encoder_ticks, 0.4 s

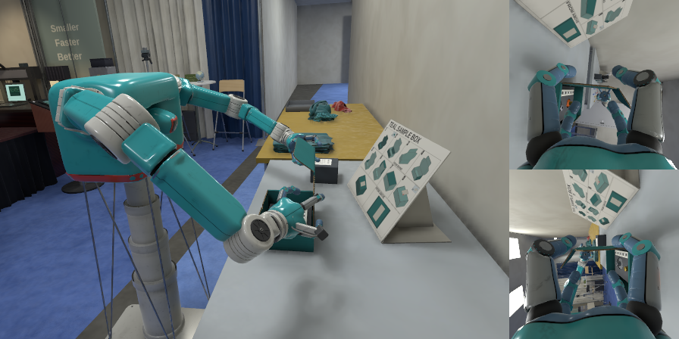R joints 79 62 -127 62 -126 -66 88, 594 -339 986, 49 86 -14, -65 26 -71, 70, tips 0 -41 123, 41 0 123, 0 41 123, -42 0 123. L joints 56 48 -69 81 12 13 -77, 613 104 978, 55 -82 -15, 65 31 70, 70, tips 0 42 123, 41 0 123, 0 -41 123, -41 0 124. Torso joints 477. Base. Camera 583 -1006 1319, -15 93 -34, 99 14 -5
2947,2752,606,2755,614,1299,3046,70,0,-41,123,41,0,123,0,41,123,-42,0,123,2686,2590,1259,2975,2188,2195,1173,70,0,42,123,41,0,123,0,-41,123,-41,0,124,477,0,0,2048

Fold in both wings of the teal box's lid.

2950,2711,628,2769,636,1353,3024,70,0,-42,123,41,0,123,0,42,123,-42,0,124,2694,2523,1266,2950,2175,2154,1168,70,0,42,123,41,0,123,0,-42,123,-41,0,124,477,0,0,2048
